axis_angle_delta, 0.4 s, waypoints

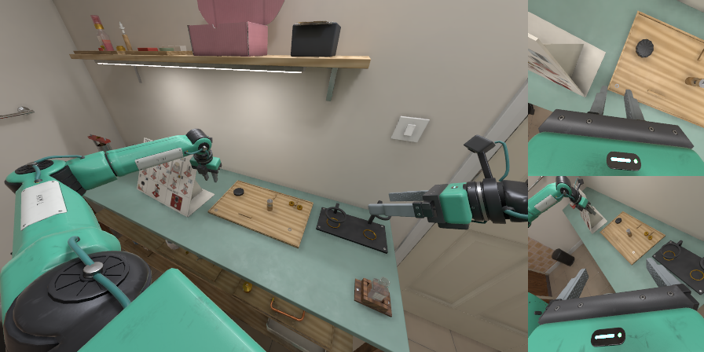R 510 -16 385, 13 81 -58, 91 -33 -25, 110. L 517 598 193, 20 16 -97, 36 -93 -8, 32. Base. Camera 127 51 658, 67 45 -58, 56 -83 0

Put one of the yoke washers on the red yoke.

right position: 0.0 0.0 0.0
left position: -0.7 -0.5 -3.7; rotation: -0.08 0.40 -0.91 17.8; gripper: 2.7
base: 0.0 0.0 0.0
